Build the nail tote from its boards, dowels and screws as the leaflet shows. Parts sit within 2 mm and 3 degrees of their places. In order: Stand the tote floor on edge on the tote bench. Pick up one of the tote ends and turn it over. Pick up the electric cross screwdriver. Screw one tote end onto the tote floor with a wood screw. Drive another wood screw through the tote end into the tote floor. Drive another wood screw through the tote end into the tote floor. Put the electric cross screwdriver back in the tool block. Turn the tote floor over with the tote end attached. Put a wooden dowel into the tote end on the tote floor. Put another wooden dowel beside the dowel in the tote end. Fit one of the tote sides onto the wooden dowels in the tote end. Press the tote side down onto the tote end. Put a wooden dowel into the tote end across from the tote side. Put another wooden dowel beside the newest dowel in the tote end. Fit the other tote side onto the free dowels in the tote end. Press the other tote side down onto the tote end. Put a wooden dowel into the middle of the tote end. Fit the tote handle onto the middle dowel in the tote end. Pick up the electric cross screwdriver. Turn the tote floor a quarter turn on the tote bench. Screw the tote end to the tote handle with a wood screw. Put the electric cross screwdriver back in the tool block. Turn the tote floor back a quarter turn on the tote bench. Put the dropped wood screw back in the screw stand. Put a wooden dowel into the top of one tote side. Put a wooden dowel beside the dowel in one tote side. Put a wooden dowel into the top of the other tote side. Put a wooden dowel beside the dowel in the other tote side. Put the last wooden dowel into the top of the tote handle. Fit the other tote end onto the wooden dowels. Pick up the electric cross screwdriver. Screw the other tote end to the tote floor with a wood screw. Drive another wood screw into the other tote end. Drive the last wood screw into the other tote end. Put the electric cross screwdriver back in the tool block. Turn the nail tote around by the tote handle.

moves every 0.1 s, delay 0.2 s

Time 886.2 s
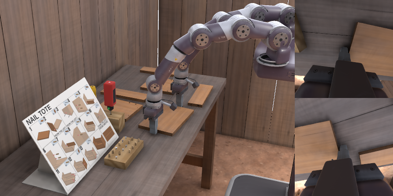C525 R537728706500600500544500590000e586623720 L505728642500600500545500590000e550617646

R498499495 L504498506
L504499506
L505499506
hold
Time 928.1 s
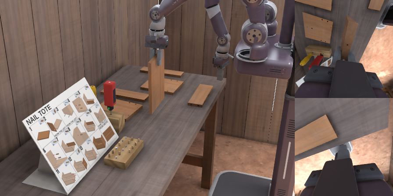C525 R596715768500600500554500584000e578590775 L507666685500600500593500464020e562569672

L501507500
L502502500
hold
hold
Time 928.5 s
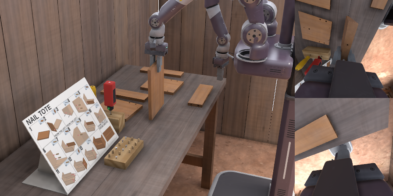C525 R596715768500600500554500584000e578590775 L506671685500600500593500464020e561571672

hold
L501498501
L502498502498500501500
L503498503496499502500
L503498504496499502500
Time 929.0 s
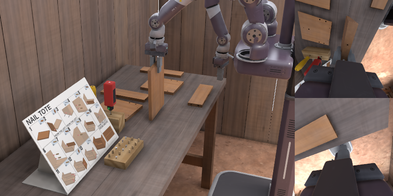C525 R596715768500600500554500584000e578590775 L507672685499600498593500464020e561571673

L503498504497500502500
L502498502498500501500
hold
hold
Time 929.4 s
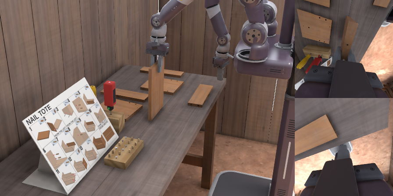C525 R596715768500600500554500584000e578590775 L507672686497600493594501465020e562571675

hold
hold
L502499500
L502501500
L501502500499500500500
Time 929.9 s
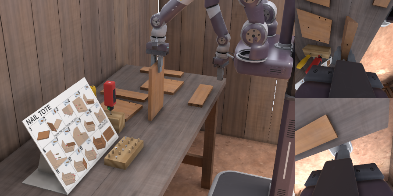C525 R596715768500600500554500584000e578590775 L507672686497600493594500465020e562571675

L501503500
L501503500
L502502500
L502503500
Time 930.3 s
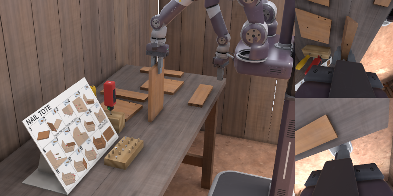C525 R596715768500600500554500584000e578590775 L507674686497600492594500465020e561572675

L501497500
hold
hold
hold
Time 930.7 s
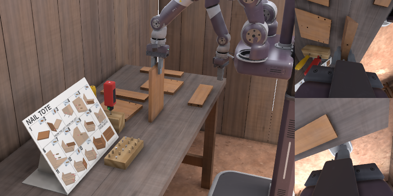C525 R596715768500600500554500584000e578590775 L507674686497600492594500465020e561572675

hold
hold
L501498500
L501500500500500500510
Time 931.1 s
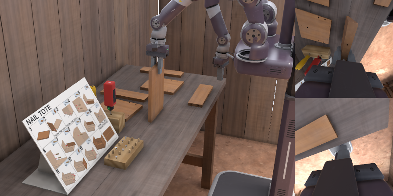C525 R596715768500600500554500584000e578590775 L507674686497600492594500465020e561572675

hold
L502500500
hold
hold
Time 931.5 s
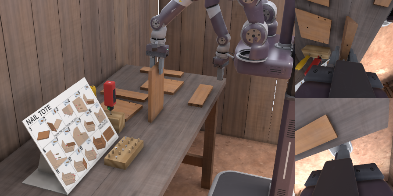C525 R596715768500600500554500584000e578590775 L507674686497600492594500465030e561573675

L501500500500500501491
hold
hold
L501499499500500500503
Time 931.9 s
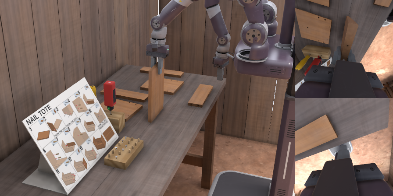C525 R596715768500600500554500584000e578590775 L507674686496600492594501465021e561573676

hold
L501499500500500500503
L501499500
hold
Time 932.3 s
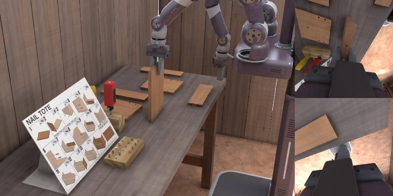C525 R596715768500600500554500584000e578590775 L507674686497600492594500465027e561573676

hold
L501499500500500500504
hold
L501499500500500500507
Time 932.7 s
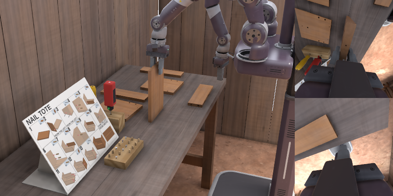C525 R596715768500600500554500584000e578590775 L507674686497600492594500465031e561573676

hold
hold
L501499499
hold
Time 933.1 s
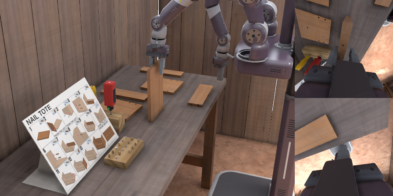C525 R596715768500600500554500584000e578590775 L507674686497600492594500465038e561573676

hold
hold
hold
hold
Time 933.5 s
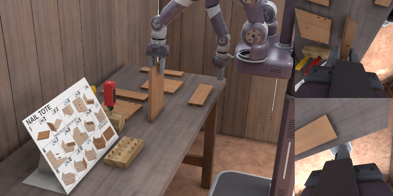C525 R596715768500600500554500584000e578590775 L507674686497600492594500465038e561573675

L501499499
hold
hold
hold
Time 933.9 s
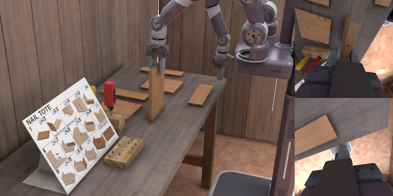C525 R596715768500600500554500584000e578590775 L507674686497600492594500465038e561572675

hold
L501499500500500500509
L501497500500500500531
L502491500
